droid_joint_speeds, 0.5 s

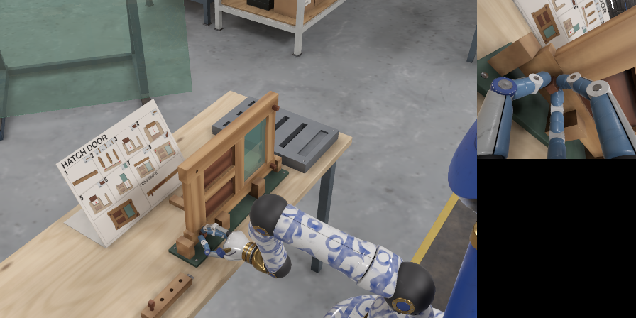R joints -9 71 -22 112 1 -86 81, 671 -73 32, 100 -1 -8, 3 -87 50, 11, tips 0 -17 146, 7 4 145, -12 8 146. Torso joints 513. Base. Camera -73 875 1286, 43 -65 -63, -84 -55 0

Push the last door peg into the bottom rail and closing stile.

[0.00, 0.00, 0.00, 0.00, 0.00, 0.00, 0.00, 0.85, 0.000, -0.008, 0.001, 0.018, 0.009, 0.002, -0.008, 0.005, 0.001, 0.000, 0.000, 0.000, 0.000]
